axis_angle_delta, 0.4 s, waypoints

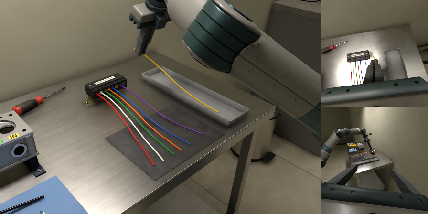R 578 -169 308, 18 93 -32, 97 -23 -12, 128. L 654 525 163, 40 11 -91, 25 -97 0, 3. Base. Camera -176 893 542, 74 -40 -55, -46 -89 3

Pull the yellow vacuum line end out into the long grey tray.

right position: 0.0 0.0 0.0; rotation: 0.69 -0.65 0.33 0.1
left position: 4.3 -10.1 -1.0; rotation: -0.07 -0.15 -0.99 3.1; gripper: 0.0
base: 0.0 0.0 0.0
